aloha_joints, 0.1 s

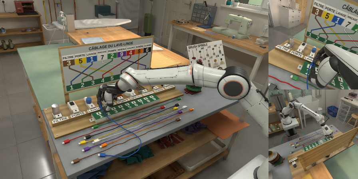R joints -32 46 63 -30 38 44, 787 446 74, 5 27 -96, 100 -6 4, 2, tips 24 49 154, 27 80 157, 9 64 88, -14 61 78, -32 60 71. Torso joints 401. Base. Camera -19 811 727, 70 -50 -51, -55 -83 6
[-0.560, 0.802, 1.092, -0.531, 0.660, 0.776, 0.02, 0.024, 0.049, 0.154, 0.027, 0.080, 0.157, 0.009, 0.064, 0.088, -0.014, 0.061, 0.078, -0.032, 0.060, 0.071, 0.401, 0.000, 0.000, 0.000]

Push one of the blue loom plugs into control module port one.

[-0.551, 0.853, 1.046, -0.485, 0.632, 0.823, 0.00, 0.026, 0.062, 0.149, 0.028, 0.068, 0.150, 0.009, 0.064, 0.088, -0.015, 0.062, 0.078, -0.031, 0.060, 0.072, 0.401, 0.000, 0.000, 0.000]
